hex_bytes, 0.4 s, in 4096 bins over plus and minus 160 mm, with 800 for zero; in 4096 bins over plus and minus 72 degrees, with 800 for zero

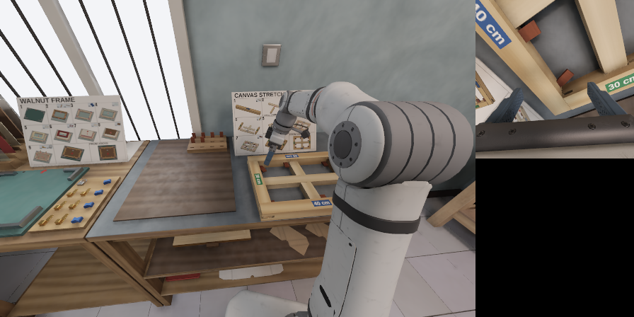R 133 385 544, -21 98 7, -33 0 -94, 98. Base. Camera 461, 0 60 80, 100 0 0

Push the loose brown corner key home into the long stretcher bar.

7D56988367B391C5C61B6800800800
